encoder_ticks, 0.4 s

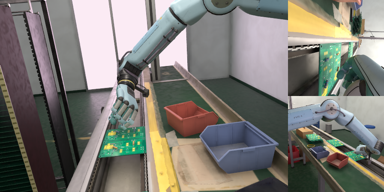R joints -39 70 -19 63 -102 -82 -12, 777 453 21, 14 72 -68, -98 21 2, 21, tips 17 22 107, 17 71 108, 6 44 74, -10 40 66, -21 39 60. Torso joints 564. Camera 272 809 302, 68 -67 -30, -72 -69 -10
1608,2839,1828,2767,891,1111,1913,21,17,22,107,17,71,108,6,44,74,-10,40,66,-21,39,60,564

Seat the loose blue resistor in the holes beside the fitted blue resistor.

1648,2914,1856,2639,856,1000,1827,20,17,22,107,16,71,108,6,44,75,-10,41,66,-21,39,59,564
